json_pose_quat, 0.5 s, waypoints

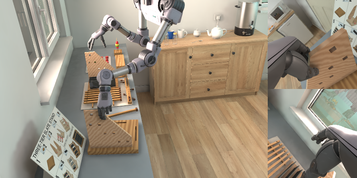R 401 -276 396, 8 -2 -100, 100 0 8, 96, tips 15 -12 123, 26 105 124, 5 106 125, -16 106 122, -40 102 103. L 611 420 260, 0 0 -100, -47 -89 0, 10, tips 15 -35 125, 22 -60 125, 5 -59 125, -12 -43 55, -28 -40 50. Base. Camera 898 1550 1083, -34 -80 -50, -91 42 -6
{"right": {"position": [0.401, -0.276, 0.396], "rotation": [0.033, 0.705, 0.708, 0.021], "gripper": 0.096, "thumb": [0.015, -0.012, 0.123], "index": [0.026, 0.105, 0.124], "middle": [0.005, 0.106, 0.125], "ring": [-0.016, 0.106, 0.122], "little": [-0.040, 0.102, 0.103]}, "left": {"position": [0.611, 0.420, 0.260], "rotation": [0.001, -0.971, 0.240, 0.000], "gripper": 0.010, "thumb": [0.015, -0.035, 0.125], "index": [0.022, -0.060, 0.125], "middle": [0.005, -0.059, 0.125], "ring": [-0.012, -0.043, 0.055], "little": [-0.028, -0.040, 0.050]}, "base": [0.000, 0.000, 0.000]}

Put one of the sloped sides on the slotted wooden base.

{"left": {"position": [0.611, 0.420, 0.258], "gripper": 0.032, "thumb": [0.015, -0.022, 0.124], "index": [0.023, -0.072, 0.125], "middle": [0.005, -0.072, 0.125], "ring": [-0.012, -0.042, 0.061], "little": [-0.028, -0.039, 0.054]}}
